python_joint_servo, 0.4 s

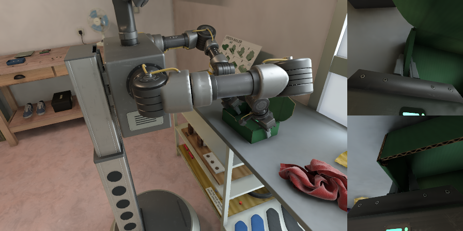R joints 94 17 -118 100 -57 -22 -15, 579 -131 26, 39 4 -92, -9 100 0, 17. L joints 92 6 -118 103 -70 -35 14, 559 89 28, 53 6 -85, 11 -99 0, 10. Torso joints 724. Base. Camera -10 -798 654, 20 83 -53, 96 -28 -7
right.servo_j([1.644, 0.298, -2.068, 1.739, -0.990, -0.391, -0.262])
right.gripper.move(0.017)
left.servo_j([1.614, 0.103, -2.067, 1.793, -1.215, -0.609, 0.249])
left.gripper.move(0.010)
torso.move(0.724)
base.move(0.000, 0.000, 0.000)

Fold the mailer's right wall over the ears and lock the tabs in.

right.servo_j([1.643, 0.318, -2.077, 1.780, -0.975, -0.470, -0.255])
right.gripper.move(0.007)
left.servo_j([1.596, 0.090, -2.089, 1.790, -1.206, -0.673, 0.262])
torso.move(0.723)
base.move(0.000, 0.000, 0.001)
